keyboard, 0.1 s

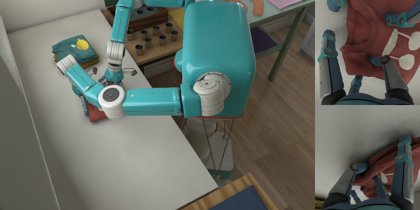R -197 1004 864, -15 97 -17, -62 -22 -75, 3, tips 0 -4 123, 87 0 116, 0 12 123, -88 0 116. L -299 1004 813, 21 98 1, 98 -21 3, 3, tips 0 12 122, 87 0 116, 0 -5 125, -90 0 114. Base. Camera 1799, 1 79 61, 100 -1 0

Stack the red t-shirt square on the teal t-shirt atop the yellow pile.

R> x3 L> x3 index -2 0 1 ring 1 0 1
